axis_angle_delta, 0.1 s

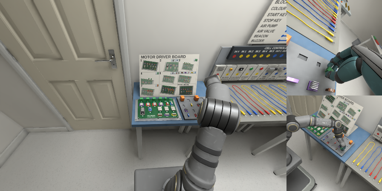R 426 -331 48, 0 0 -100, -37 -93 0, 7, tips 13 28 104, 20 48 105, 6 48 105. Base. Camera 23 153 550, 74 -5 -67, -6 -100 0

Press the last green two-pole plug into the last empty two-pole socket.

position: 1.6 3.1 2.3; rotation: 0.16 -0.01 0.99 3.0; gripper: 0.0; thumb: 0.1 0.9 -0.2; index: -0.1 -0.5 -0.2; middle: 0.0 -0.4 -0.2
base: 0.0 0.0 0.0
